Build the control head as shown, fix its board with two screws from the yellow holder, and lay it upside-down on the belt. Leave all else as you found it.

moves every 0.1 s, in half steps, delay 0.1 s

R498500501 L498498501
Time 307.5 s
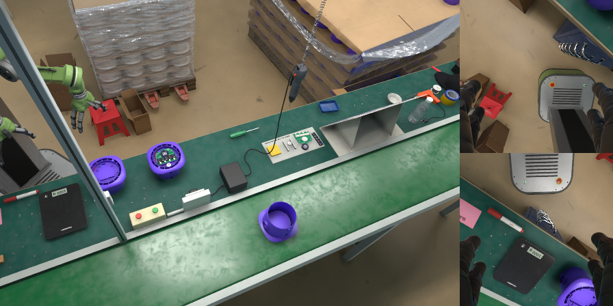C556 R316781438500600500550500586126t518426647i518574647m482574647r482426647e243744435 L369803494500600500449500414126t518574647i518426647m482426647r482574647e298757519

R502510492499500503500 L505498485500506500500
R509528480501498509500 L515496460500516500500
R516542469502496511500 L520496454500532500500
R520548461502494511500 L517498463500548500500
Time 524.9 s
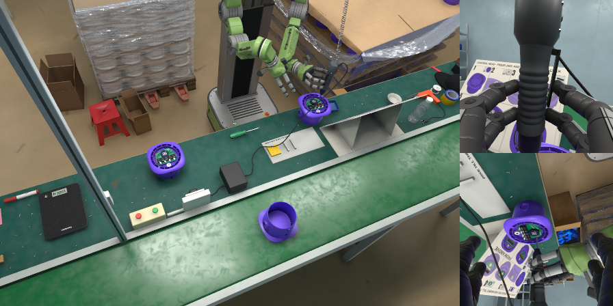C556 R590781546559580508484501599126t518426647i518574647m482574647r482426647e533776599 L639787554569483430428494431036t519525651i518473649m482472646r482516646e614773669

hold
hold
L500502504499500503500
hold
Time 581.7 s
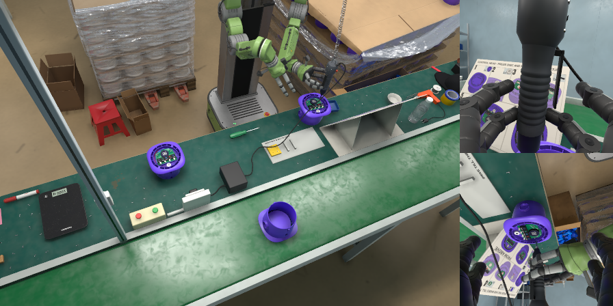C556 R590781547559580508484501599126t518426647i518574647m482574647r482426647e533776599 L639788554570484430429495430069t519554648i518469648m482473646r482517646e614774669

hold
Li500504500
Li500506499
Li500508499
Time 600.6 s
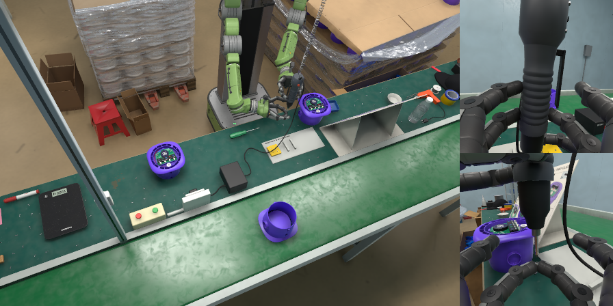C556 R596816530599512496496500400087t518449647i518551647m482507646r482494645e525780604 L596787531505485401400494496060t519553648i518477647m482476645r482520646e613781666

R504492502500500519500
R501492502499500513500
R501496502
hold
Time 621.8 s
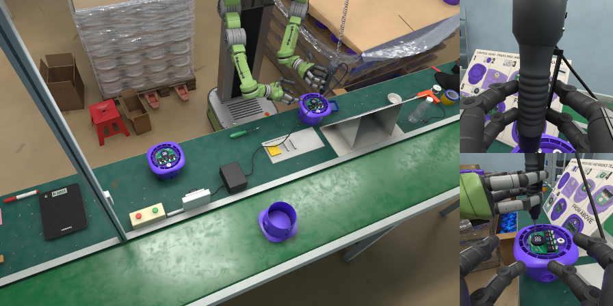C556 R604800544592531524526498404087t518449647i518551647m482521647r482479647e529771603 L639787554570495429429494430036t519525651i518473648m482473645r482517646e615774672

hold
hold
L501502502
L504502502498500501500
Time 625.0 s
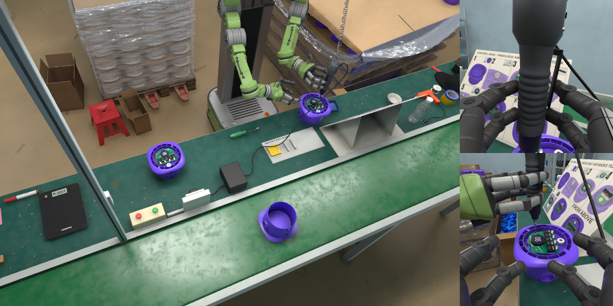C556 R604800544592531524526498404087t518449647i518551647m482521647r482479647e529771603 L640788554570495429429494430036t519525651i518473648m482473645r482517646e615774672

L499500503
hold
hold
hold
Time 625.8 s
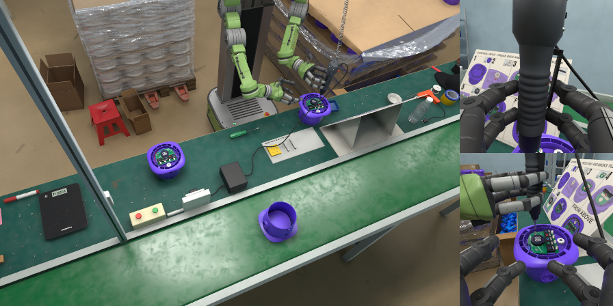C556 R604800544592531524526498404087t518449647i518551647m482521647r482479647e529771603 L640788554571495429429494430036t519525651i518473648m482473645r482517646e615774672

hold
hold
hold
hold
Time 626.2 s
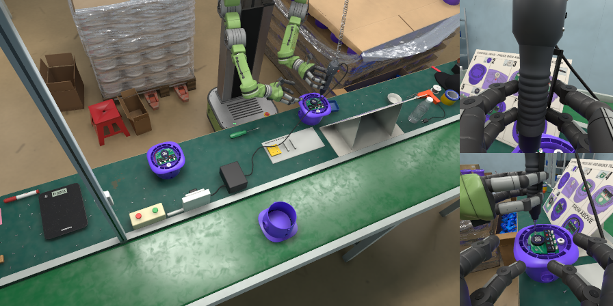C556 R604800544592531524526498404087t518449647i518551647m482521647r482479647e529771603 L640788554571495429429494430036t519525651i518473648m482473645r482517646e615774672

hold
hold
hold
hold
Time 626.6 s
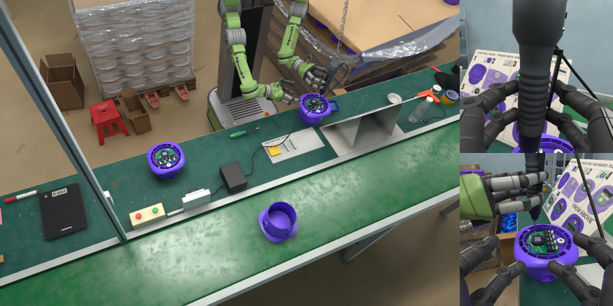C556 R604800544592531524526498404087t518449647i518551647m482521647r482479647e529771603 L640788554571495429429494430036t519525651i518473648m482473645r482517646e615774672

hold
hold
hold
hold
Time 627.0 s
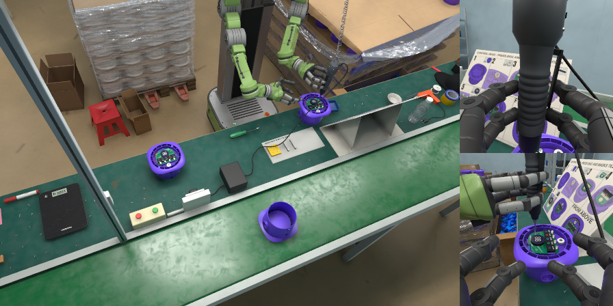C556 R604800544592531524526498404087t518449647i518551647m482521647r482479647e529771603 L640788554571495429429494430036t519525651i518473648m482473645r482517646e615774672

hold
hold
hold
hold
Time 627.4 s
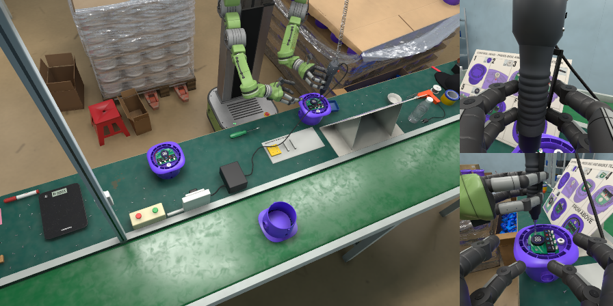C556 R604800544592531524526498404087t518449647i518551647m482521647r482479647e529771603 L640788554571495429429494430036t519525651i518473648m482473645r482517646e615774672

hold
hold
hold
hold
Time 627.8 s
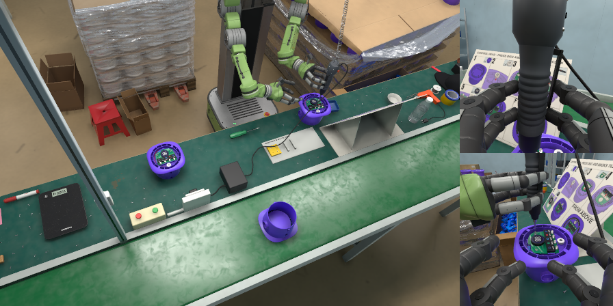C556 R604800544592531524526498404087t518449647i518551647m482521647r482479647e529771603 L640788554571495429429494430036t519525651i518473648m482473645r482517646e615774672

hold
hold
hold
R499500503 L499502503
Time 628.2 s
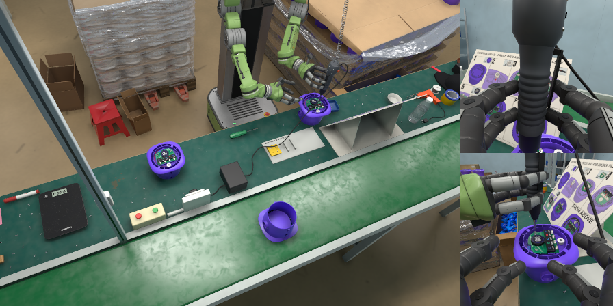C556 R604800544592531524526498404087t518449647i518551647m482521647r482479647e529771603 L640788554571495429429494430036t519525651i518473648m482473645r482517646e615774672

R499502503 L499504503
hold
R501500502
hold
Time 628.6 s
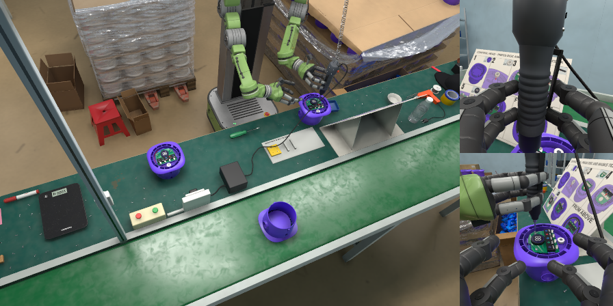C556 R604800544592531524526498404087t518449647i518551647m482521647r482479647e529771603 L640788554571495429429494430036t519525651i518473648m482473645r482517646e615775672

hold
hold
hold
hold
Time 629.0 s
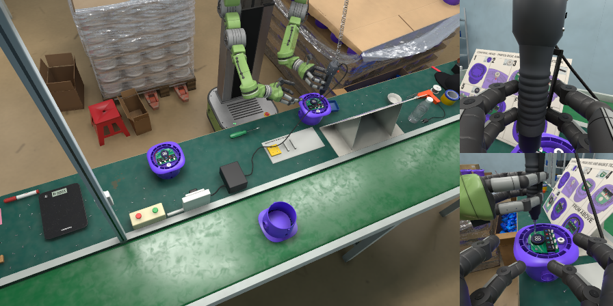C556 R604800544592531524526498404087t518449647i518551647m482521647r482479647e529771603 L640788554571495429429494430036t519525651i518473648m482473645r482517646e615775672

hold
hold
hold
hold
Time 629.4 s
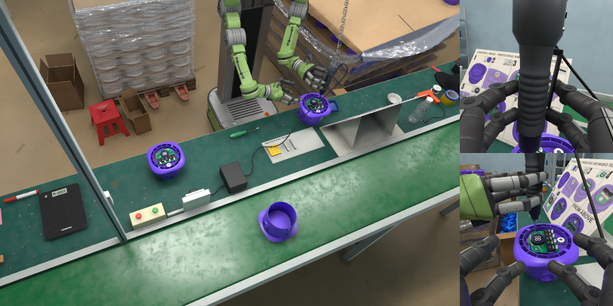C556 R604800544592531524526498404087t518449647i518551647m482521647r482479647e529771603 L640788554571495429429494430036t519525651i518473648m482473645r482517646e615775672

hold
hold
hold
hold
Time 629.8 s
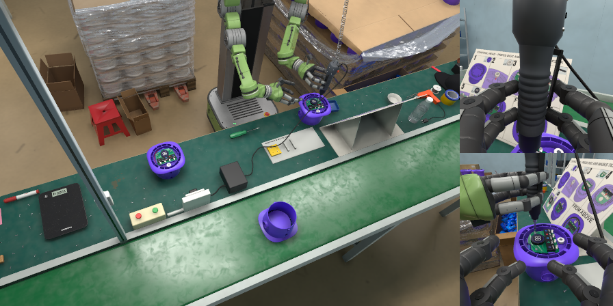C556 R604800544592531524526498404087t518449647i518551647m482521647r482479647e529771603 L640788554571495429429494430036t519525651i518473648m482473645r482517646e615775672

hold
hold
hold
hold
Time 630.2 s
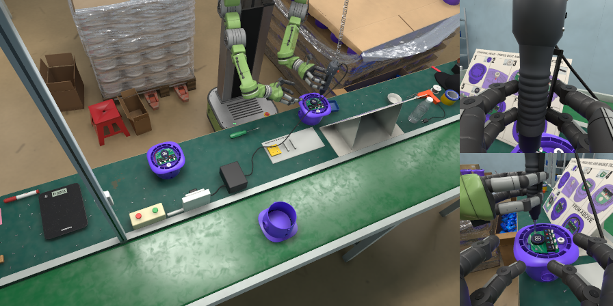C556 R604800544592531524526498404087t518449647i518551647m482521647r482479647e529771603 L640788554571495429429494430036t519525651i518473648m482473645r482517646e615775672

hold
hold
hold
hold
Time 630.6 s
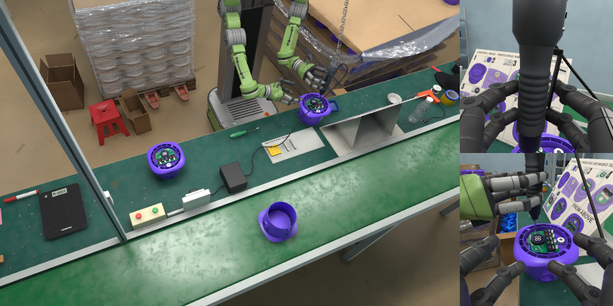C556 R604800544592531524526498404087t518449647i518551647m482521647r482479647e529771603 L640788554571495429429494430036t519525651i518473648m482473645r482517646e615775672

hold
hold
hold
hold
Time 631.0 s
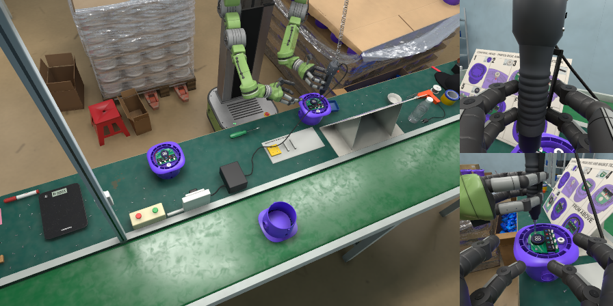C556 R604800544592531524526498404087t518449647i518551647m482521647r482479647e529771603 L640788554571495429429494430036t519525651i518473648m482473645r482517646e615775672

hold
hold
hold
L501500502
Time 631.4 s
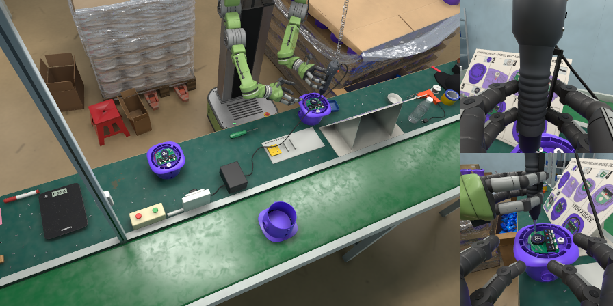C556 R604800544592531524526498404087t518449647i518551647m482521647r482479647e529771603 L640788554571495429429494430036t519525651i518473648m482473645r482517646e615775672

hold
hold
hold
hold
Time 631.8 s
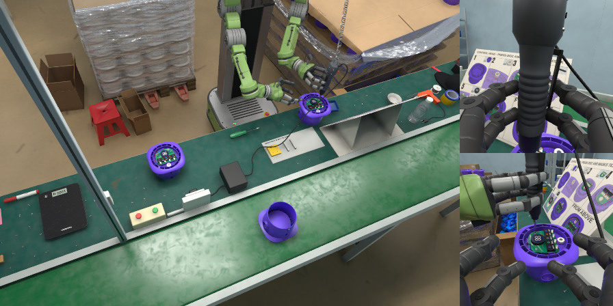C556 R604800544592531524526498404087t518449647i518551647m482521647r482479647e529771603 L640788554571495429429494430036t519525651i518473648m482473645r482517646e615775672

hold
hold
hold
hold
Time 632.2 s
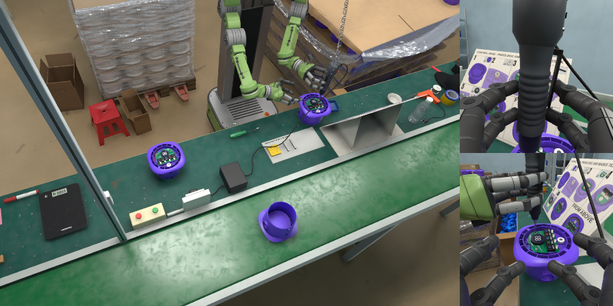C556 R604800544592531524526498404087t518449647i518551647m482521647r482479647e529771603 L640788554571495429429494430036t519525651i518473648m482473645r482517646e615775672

hold
hold
hold
hold
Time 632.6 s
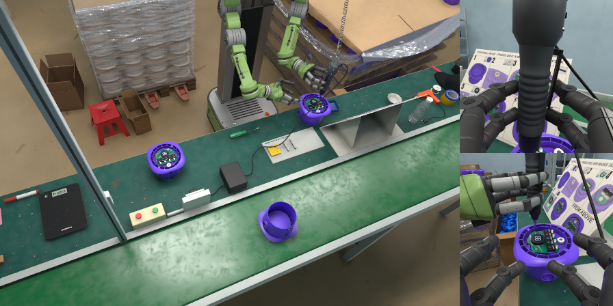C556 R604800544592531524526498404087t518449647i518551647m482521647r482479647e529771603 L640788554571495429429494430036t519525651i518473648m482473645r482517646e615775672

hold
hold
hold
hold
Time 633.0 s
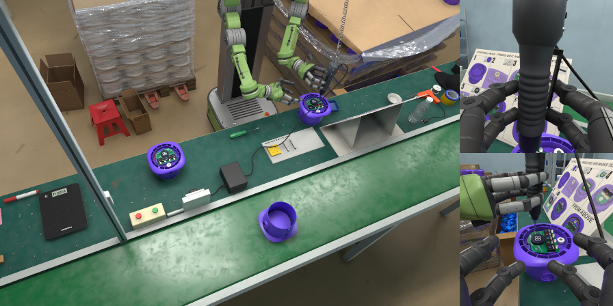C556 R604800544592531524526498404087t518449647i518551647m482521647r482479647e529771603 L640788554571495429429494430036t519525651i518473648m482473645r482517646e615775672

hold
hold
hold
hold
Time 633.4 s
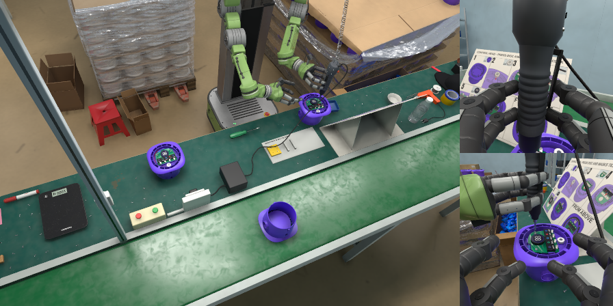C556 R604800544592531524526498404087t518449647i518551647m482521647r482479647e529771603 L640788554571495429429494430036t519525651i518473648m482473645r482517646e615775672

hold
hold
hold
hold
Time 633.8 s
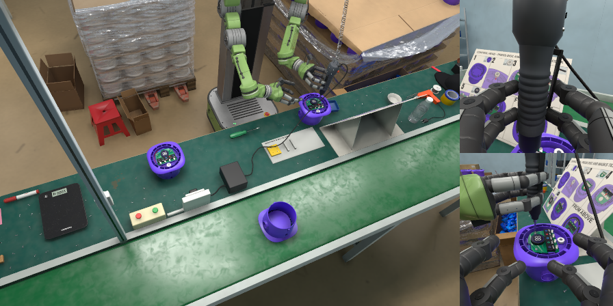C556 R604800544592531524526498404087t518449647i518551647m482521647r482479647e529771603 L640788554571495429429494430036t519525651i518473648m482473645r482517646e615775672

hold
hold
hold
hold
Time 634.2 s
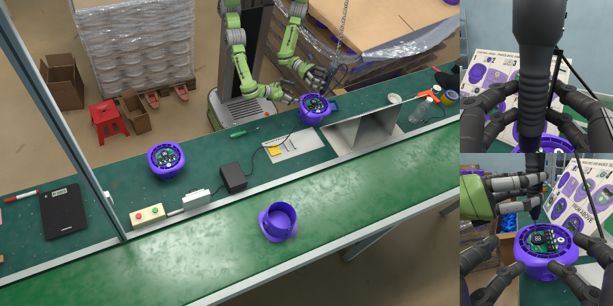C556 R604800544592531524526498404087t518449647i518551647m482521647r482479647e529771603 L640788554571495429429494430036t519525651i518473648m482473645r482517646e615775672

hold
hold
hold
hold
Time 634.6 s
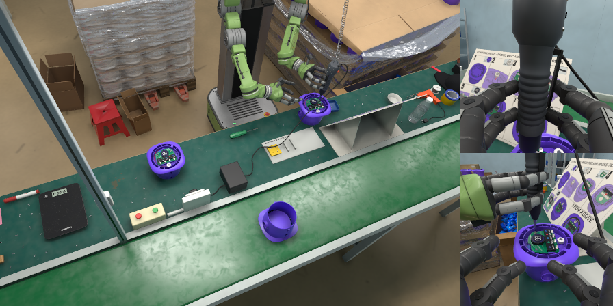C556 R604800544592531524526498404087t518449647i518551647m482521647r482479647e529771603 L640788554571495429429494430036t519525651i518473648m482473645r482517646e615775672

hold
hold
hold
hold
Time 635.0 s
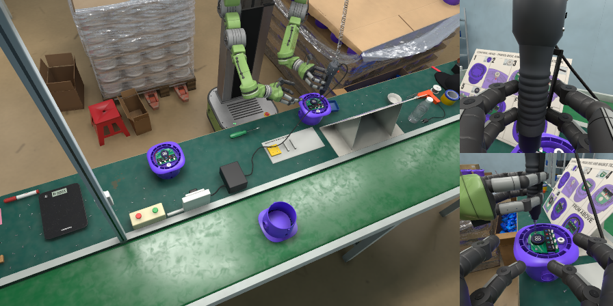C556 R604800544592531524526498404087t518449647i518551647m482521647r482479647e529771603 L640788554571495429429494430036t519525651i518473648m482473645r482517646e615775672

hold
hold
hold
hold
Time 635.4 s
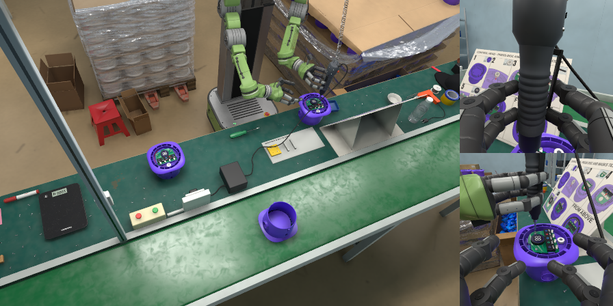C556 R604800544592531524526498404087t518449647i518551647m482521647r482479647e529771603 L640788554571495429429494430036t519525651i518473648m482473645r482517646e615775672

hold
hold
hold
hold
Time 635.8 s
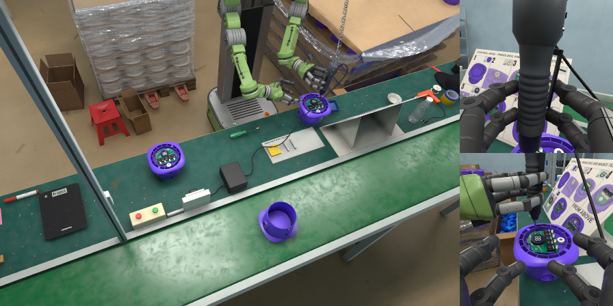C556 R604800544592531524526498404087t518449647i518551647m482521647r482479647e529771603 L640788554571495429429494430036t519525651i518473648m482473645r482517646e615775672

hold
hold
hold
hold
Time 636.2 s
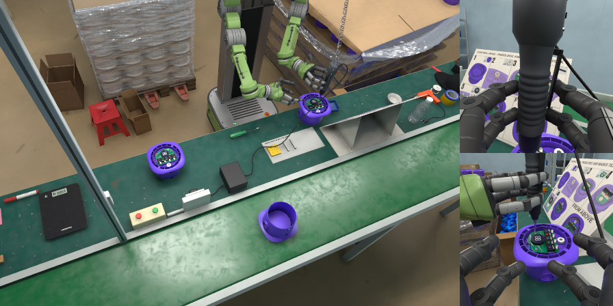C556 R604800544592531524526498404087t518449647i518551647m482521647r482479647e529771603 L640788554571495429429494430036t519525651i518473648m482473645r482517646e615775672

hold
hold
hold
hold
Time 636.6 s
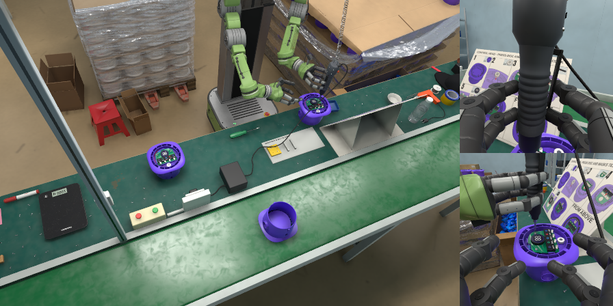C556 R604800544592531524526498404087t518449647i518551647m482521647r482479647e529771603 L640788554571495429429494430036t519525651i518473648m482473645r482517646e615775672

hold
hold
hold
hold
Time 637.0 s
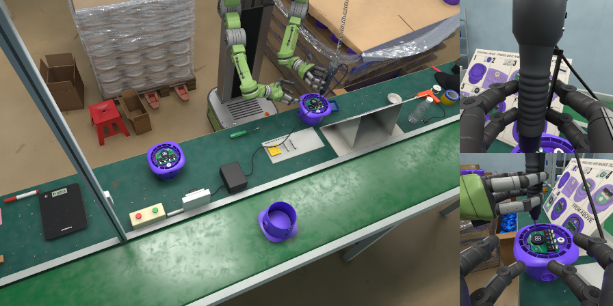C556 R604800544592531524526498404087t518449647i518551647m482521647r482479647e529771603 L640788554571495429429494430036t519525651i518473648m482473645r482517646e615775672

hold
hold
hold
hold
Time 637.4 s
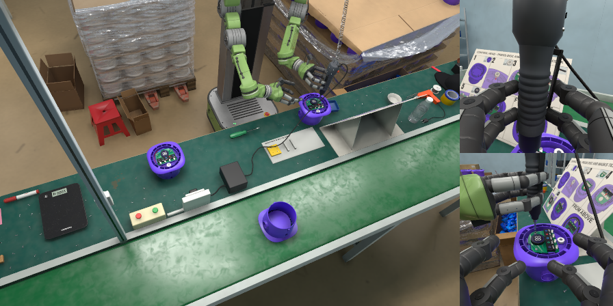C556 R604800544592531524526498404087t518449647i518551647m482521647r482479647e529771603 L640788554571495429429494430036t519525651i518473648m482473645r482517646e615775672

hold
hold
hold
hold
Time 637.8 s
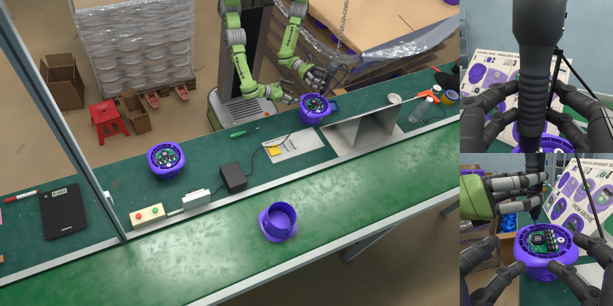C556 R604800544592531524526498404087t518449647i518551647m482521647r482479647e529771603 L640788554571495429429494430036t519525651i518473648m482473645r482517646e615775672

hold
hold
hold
hold
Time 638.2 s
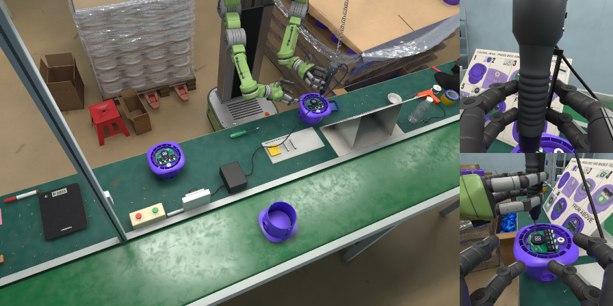C556 R604800544592531524526498404087t518449647i518551647m482521647r482479647e529771603 L640788554571495429429494430036t519525651i518473648m482473645r482517646e615775672

hold
hold
hold
hold
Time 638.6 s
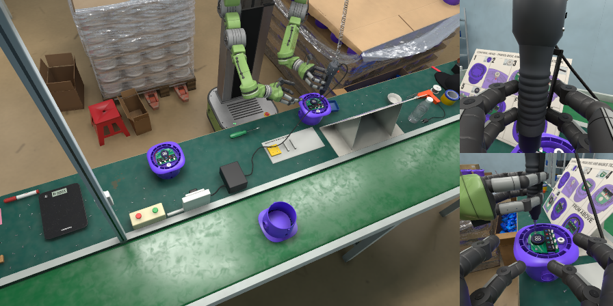C556 R604800544592531524526498404087t518449647i518551647m482521647r482479647e529771603 L640788554571495429429494430036t519525651i518473648m482473645r482517646e615775672

hold
hold
hold
hold
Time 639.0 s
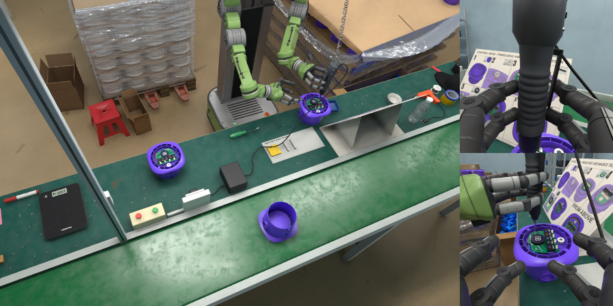C556 R604800544592531524526498404087t518449647i518551647m482521647r482479647e529771603 L640788554571495429429494430036t519525651i518473648m482473645r482517646e615775672

hold
hold
hold
hold
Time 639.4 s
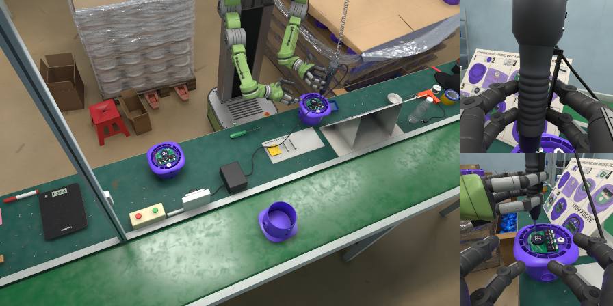C556 R604800544592531524526498404087t518449647i518551647m482521647r482479647e529771603 L640788554571495429429494430036t519525651i518473648m482473645r482517646e615775672

hold
hold
L499500503
R501500502
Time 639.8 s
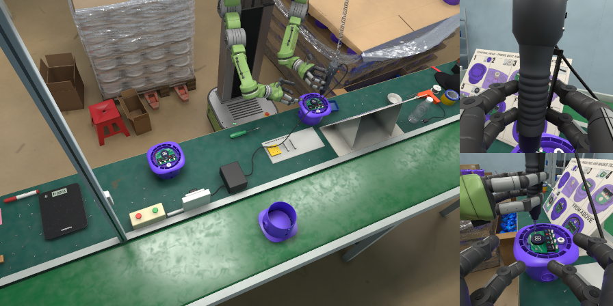C556 R604800544592531524526498404087t518449647i518551647m482521647r482479647e529771603 L640788554571495429429494430036t519525651i518473648m482473645r482517646e615775672

hold
hold
L501500502
hold
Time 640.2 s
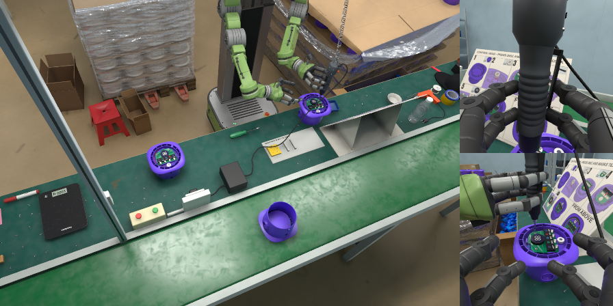C556 R604800544592531524526498404087t518449647i518551647m482521647r482479647e529771603 L640788554571495429429494430036t519525651i518473649m482473645r482517646e615775671

hold
hold
hold
hold
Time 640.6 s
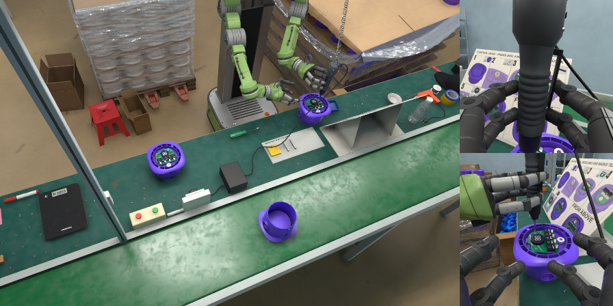C556 R604800544592531524526498404087t518449647i518551647m482521647r482479647e529771603 L640788554571495429429494430036t519525651i518473649m482473645r482517646e615775671

hold
hold
hold
hold
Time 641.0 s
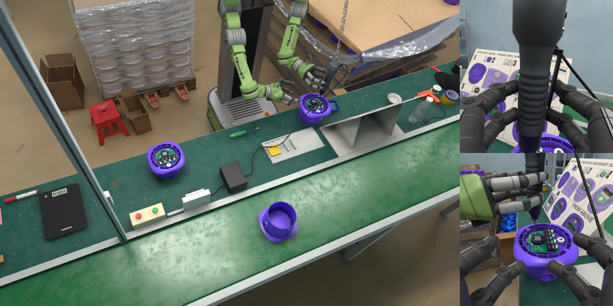C556 R604800544592531524526498404087t518449647i518551647m482521647r482479647e529771603 L640788554571495429429494430036t519525651i518473649m482473645r482517646e615775671

hold
hold
hold
hold
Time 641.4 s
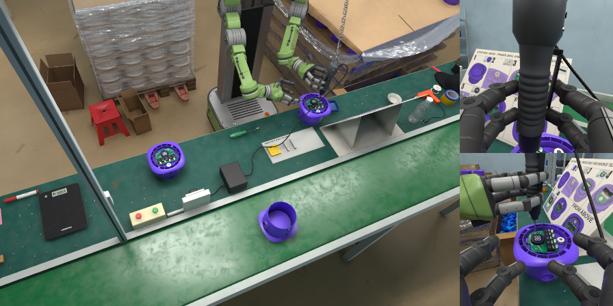C556 R604800544592531524526498404087t518449647i518551647m482521647r482479647e529771603 L640788554571495429429494430036t519525651i518473649m482473645r482517646e615775671

hold
hold
hold
hold
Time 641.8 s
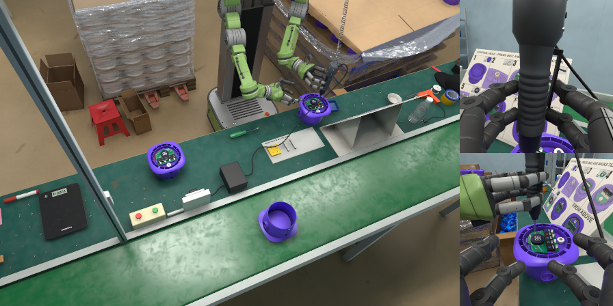C556 R604800544592531524526498404087t518449647i518551647m482521647r482479647e529771603 L640788554571495429429494430036t519525651i518473649m482473645r482517646e615775671

hold
hold
hold
hold
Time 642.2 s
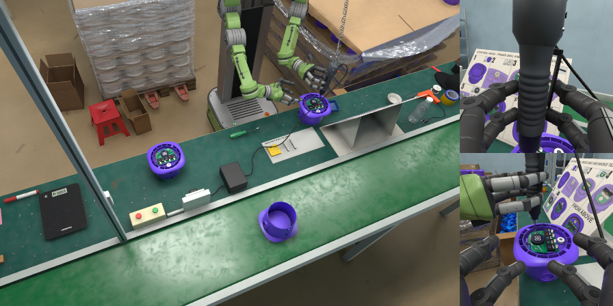C556 R604800544592531524526498404087t518449647i518551647m482521647r482479647e529771603 L640788554571495429429494430036t519525651i518473649m482473645r482517646e615775671

hold
hold
hold
hold
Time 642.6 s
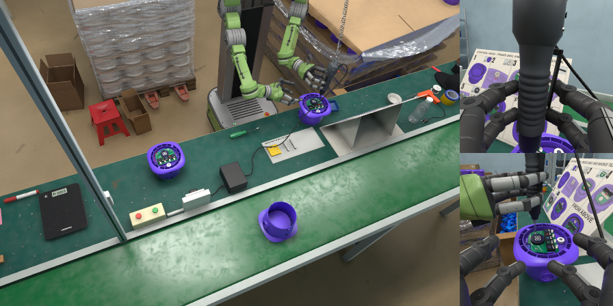C556 R604800544592531524526498404087t518449647i518551647m482521647r482479647e529771603 L640788554571495429429494430036t519525651i518473649m482473645r482517646e615775671

hold
L499502503
R500500504
hold
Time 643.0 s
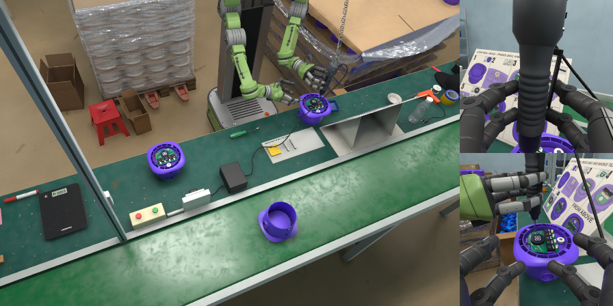C556 R604800544592531524526498404087t518449647i518551647m482521647r482479647e529771603 L640788554571495429429494430036t519525651i518473648m482473645r482516646e615775671

R501500502 L501502502
hold
hold
hold
